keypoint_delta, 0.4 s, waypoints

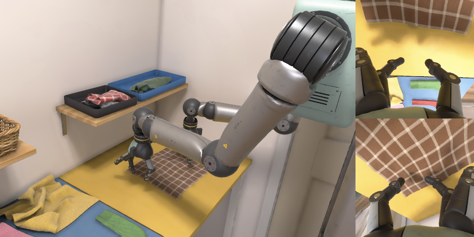R 94 685 1142, 0 100 3, -37 -3 93, 43, tips 0 -32 145, 23 101 131, 0 30 147, -23 100 131. L -91 664 956, -3 100 2, 80 3 -60, 45, tips 0 32 145, 23 -100 132, 0 -31 147, -23 -103 129. Base. Camera 1549, 3 41 91, 100 -8 0

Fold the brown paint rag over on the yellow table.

R505513582528497508479503474t500500500i500503497m500501500r500502498 L535533568501497496512502495t500500500i500496496m500500500r500499500 B500500500
